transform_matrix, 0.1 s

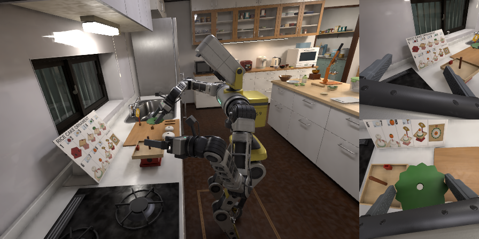R 505 -76 207, 67 20 -71, 29 -96 0, 105. L 399 412 317, 88 -46 -7, -45 -81 -37, 110. Base. Camera 285 965 622, 6 -92 -38, -100 -3 -7
right matrix: 0.682 0.293 0.670 0.505 0.209 -0.956 0.205 -0.076 0.701 0.000 -0.714 0.207; gripper: 0.105
left matrix: -0.116 -0.454 0.883 0.399 -0.354 -0.812 -0.464 0.412 0.928 -0.367 -0.067 0.317; gripper: 0.110
base: 0.000 0.000 0.000

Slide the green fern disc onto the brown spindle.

right matrix: 0.680 0.296 0.671 0.513 0.210 -0.955 0.209 -0.024 0.703 -0.001 -0.711 0.204; gripper: 0.095
left matrix: -0.117 -0.455 0.883 0.399 -0.354 -0.812 -0.465 0.413 0.928 -0.367 -0.066 0.317
